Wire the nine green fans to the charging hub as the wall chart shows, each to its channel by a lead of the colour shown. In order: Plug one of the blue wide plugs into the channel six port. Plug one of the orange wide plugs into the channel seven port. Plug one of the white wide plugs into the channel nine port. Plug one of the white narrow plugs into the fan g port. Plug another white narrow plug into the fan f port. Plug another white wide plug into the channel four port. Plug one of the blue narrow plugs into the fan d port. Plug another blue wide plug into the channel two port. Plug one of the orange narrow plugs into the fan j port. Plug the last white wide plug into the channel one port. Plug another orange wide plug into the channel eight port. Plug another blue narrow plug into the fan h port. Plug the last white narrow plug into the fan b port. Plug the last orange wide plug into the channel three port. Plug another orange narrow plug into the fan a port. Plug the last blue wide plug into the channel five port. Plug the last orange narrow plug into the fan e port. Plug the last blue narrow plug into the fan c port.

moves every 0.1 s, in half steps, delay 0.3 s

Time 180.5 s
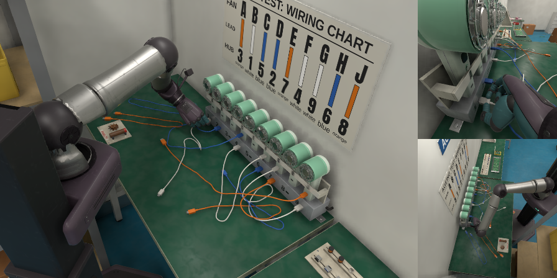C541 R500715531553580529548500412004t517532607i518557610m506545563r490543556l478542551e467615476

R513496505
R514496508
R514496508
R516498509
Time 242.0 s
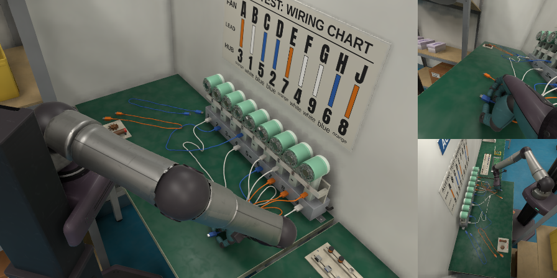C541 R507720403453588498458480588007t518531606i518562608m506544574r490540567l479539560e489620358

Rt500502500i500495500
Rt500502500i501496501
Rt500503500i500496501
Rt500503500i500496501
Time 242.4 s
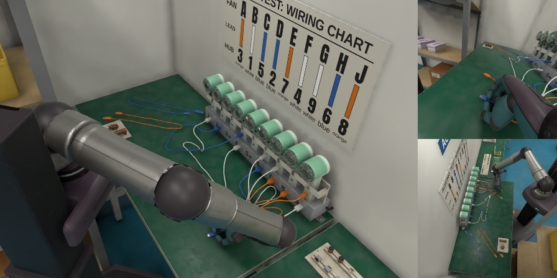C541 R507720403453588498458480588000t518535606i519556607m506544574r490540567l479539560e489620358

Rt500503500
Rt500504500
Rt500505500
Rt500501499r500500499
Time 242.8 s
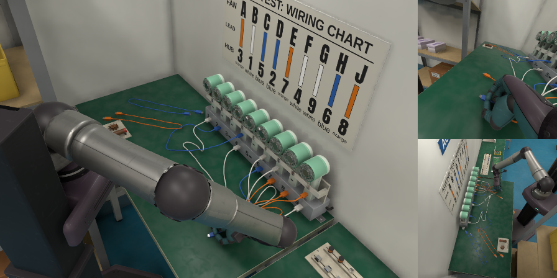C541 R507720403453588498458480588000t518538607i519552607m506543574r490540567l479539560e489620358

Rt501505496i501495498m500500498r500500498l500500498
Rt502512492i502489494m500500497r500500497l501500497
Rt503517488i504484489m500500497r500500497
Rm500500497r500500497l501501497
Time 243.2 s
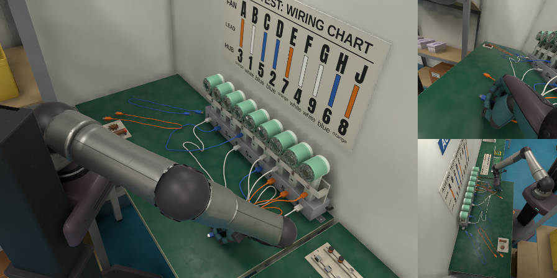C541 R507720403453588498458480588000t517539607i519551607m506543574r490540566l479539560e489620358

Rm500500497r500500497
Rt503517489m500500497r500500497l500500498
R497502501502506501500t502516490i503485490l500500498
R497502501504516502500t502511493i502491494m500500501r499500500l501500500
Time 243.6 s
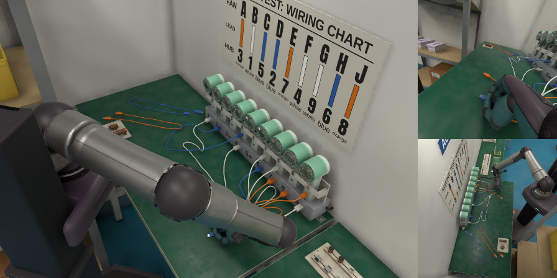C541 R507720403453588498458480588000t518540606i519550607m506544570r490540562l479540556e489620358

Rt500502498i500500499m500499503r500500503l500500502
R497502501502510501500t500497500i499507501m500499504r500500504
Rt500496501m500499503r500500504
Rm500500502l500500502
Ri499504502m500501502r500500502
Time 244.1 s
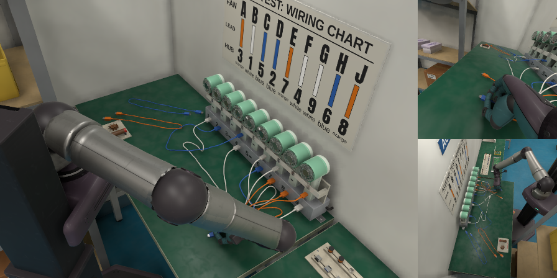C541 R507720403452588502463478590000t518540606i519551607m507543570r490540561l479540555e488620356

Rl500500502
Ri499503502
R497500503500496500500i499503502
R494500504502488501500l500499501
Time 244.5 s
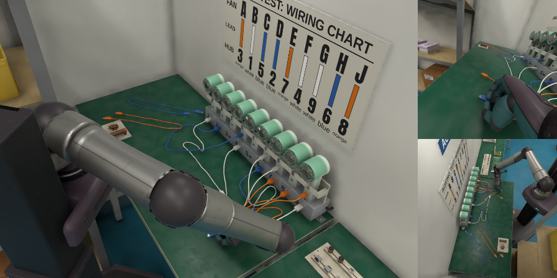C541 R507721403452588503465478591000t518537607i519556607m507543574r490540566l479540558e487621355

R491502505504488502500
R493502506507492503500t500499500i499504502
R494502504t500498500i499505502
R494502504500498500500
R494502504491494494500
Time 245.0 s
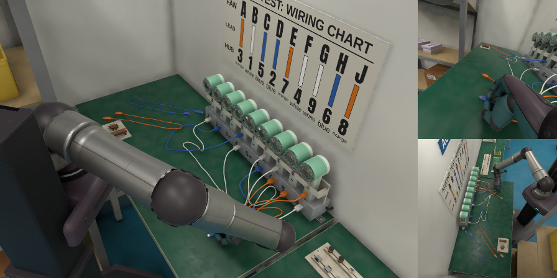C541 R507720403452588502461477589000t517536607i518558608m507544574r490540566l478539560e488621356

R494504504483490489500i499503501
R494504504477488487500e507466514
R495504502476488486500
R497502503477488487500i500498499
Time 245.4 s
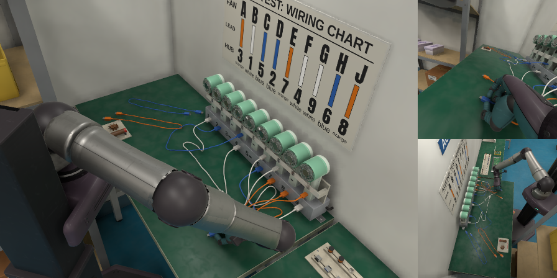C541 R506721404451587502459476588003t517535607i518561608m507544574r490540566l478539560e488621357

R497502501479488487500i500497499
R497500501483490489500t500502499i500497498l501500499
R497502501485492490500t501504498i501495498m500500498r500501498l501501498
Rm500500497r500500497l501500497
